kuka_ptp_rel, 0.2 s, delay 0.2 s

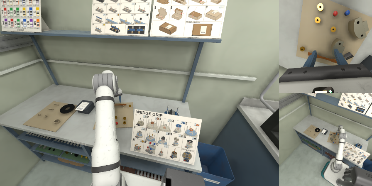R joints 68 51 70 -1 59 -17, 308 -621 140, -1 0 -100, 78 63 -1, 56. Torso joints 592. Base. Head -77 36. Camera -57 64 780, 18 -79 -59, -98 -22 0

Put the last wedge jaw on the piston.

PTP_REL {A1 -3.01, A2 3.54, A3 -5.93, A4 -0.09, A5 2.42, A6 -12.82}
